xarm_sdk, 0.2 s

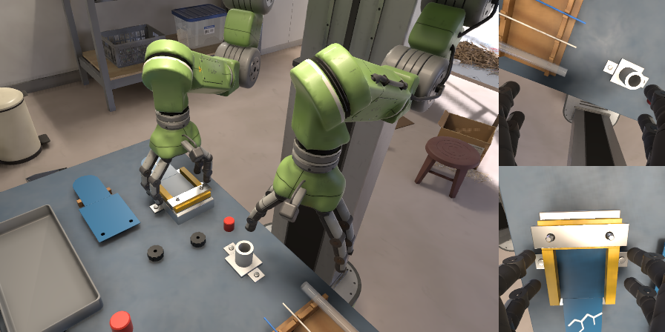R 359 -97 866, 0 0 -100, 99 -15 0, 97, tips 19 -57 147, 18 56 147, -18 56 147, -18 -56 147. L 360 198 943, 0 0 -100, 23 -97 0, 126, tips 18 74 147, 18 -74 147, -18 -74 147, -18 74 147. Base. Camera 705 375 1377, -60 -50 -62, -67 74 5
right.set_servo_cartesian([359.4, -97.0, 866.0, 179.9, -0.2, 81.2])
right.set_gripper_position(654)
right.move_thumb(18.8, -56.7, 146.7)
right.move_index(18.4, 56.3, 147.0)
right.move_middle(-18.4, 56.4, 146.7)
right.move_ring(-18.4, -56.3, 147.0)
left.set_servo_cartesian([359.9, 198.2, 943.0, 180.0, 0.1, 13.3])
left.set_gripper_position(850)
left.move_thumb(18.4, 74.0, 146.6)
left.move_index(18.4, -74.1, 146.5)
left.move_middle(-18.4, -74.1, 146.5)
left.move_ring(-18.4, 74.1, 146.5)
base.move(0.0, 0.0, 0.0)

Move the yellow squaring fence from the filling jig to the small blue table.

right.set_servo_cartesian([359.6, -96.4, 861.9, 179.8, -0.3, 81.5])
right.set_gripper_position(656)
right.move_thumb(18.7, -56.9, 146.7)
right.move_index(18.4, 56.6, 146.9)
right.move_middle(-18.4, 56.8, 146.6)
right.move_ring(-18.4, -56.6, 147.0)
left.set_servo_cartesian([360.1, 198.3, 942.9, 180.0, 0.1, 13.3])
